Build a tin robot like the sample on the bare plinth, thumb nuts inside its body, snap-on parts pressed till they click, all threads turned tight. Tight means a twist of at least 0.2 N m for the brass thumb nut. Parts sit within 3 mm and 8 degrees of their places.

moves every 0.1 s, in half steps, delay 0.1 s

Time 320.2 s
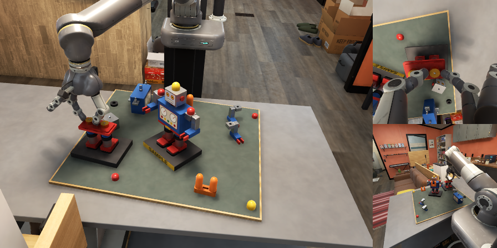C537 R430649451498600501408498540027t500473675i530624657m500524678r470625657e492558524

Rt500504500m500495500
Rm500500499
Rt500503499m500493497
Rt500511496i500497503m500480492r500496503
Rt500519492i500493506m500468486r500492506
R500502502t500521491i500491508m500466484r500493506
Ri500492506r500492506
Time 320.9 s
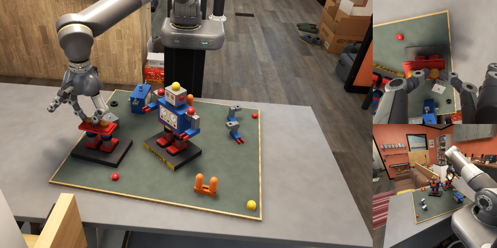C537 R430649451499600501408498540020t500476675i530620661m500519677r470619661e492558524

R500502502500504502500t500521492i500492506r500492506
R500504502500520500500i500493505r500492506
R500506502500538500500r500492505
R500506500500544500500r500492505
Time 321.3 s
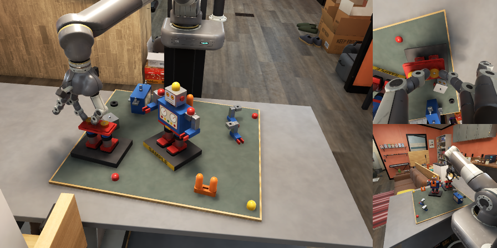C537 R430649451498600501413498549019t500476675i530607671m500519677r470611668e493558524

R502506502500542500500i500501499m500468485r500492505
R502508502502528500500r500492505
R502508502
Rt500518493m500473487r500497501
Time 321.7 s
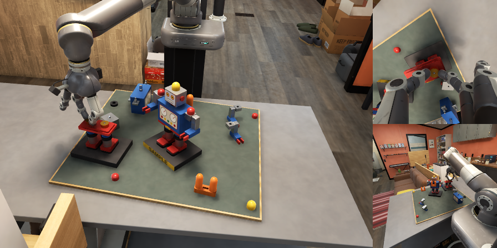C537 R430649451498600502428498569017t500478675i530604673m500518677r470601674e494560523

Rt500514495i500506496m500478491r500500499
R502508500500494500500t500509497i500505497m500485495
R502504500500462500500t500503499i500502499m500495499r500501500
R502498500500432500500t500499500i500499501m500501500
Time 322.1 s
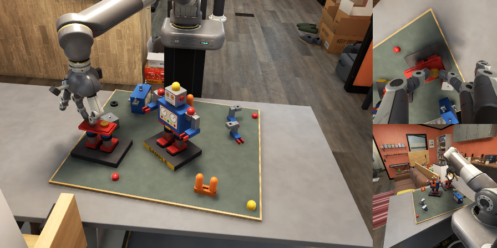C537 R430648451498600501424498565018t500477675i530605672m500518677r470600674e494559523

R502500500500448500500t500498500m500501500
Rt500497500m500502500
R500504500t500496500m500503500
Ri500503498m500504500r500503499
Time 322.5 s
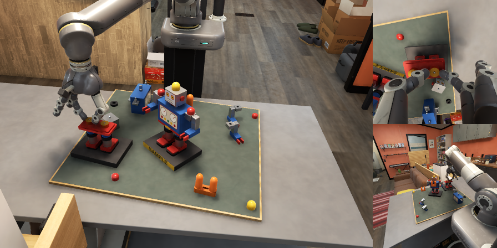C537 R430648451498600501408498540023t500475675i530603673m500521678r470600674e493557525

Rm500504499
Rt500499500m500502500
Rt500501500i500505496r500505496
Rt500500501i500512492m500501501r500510493
